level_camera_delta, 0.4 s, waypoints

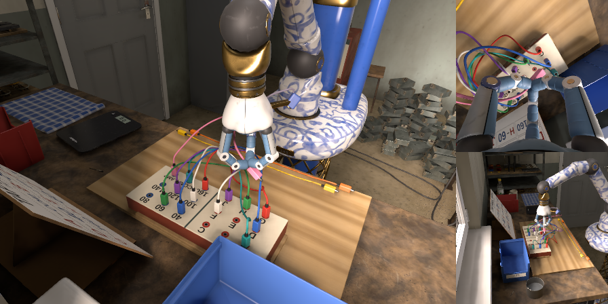R 51 344 445, 9 99 -4, -16 -3 -99, 1, tips 0 -9 133, 5 3 130, -8 6 133. Base. Camera 521, 2 58 82, 100 -3 0

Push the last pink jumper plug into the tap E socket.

R468563491518504524499t500508495i494496496m510493491 B500500500
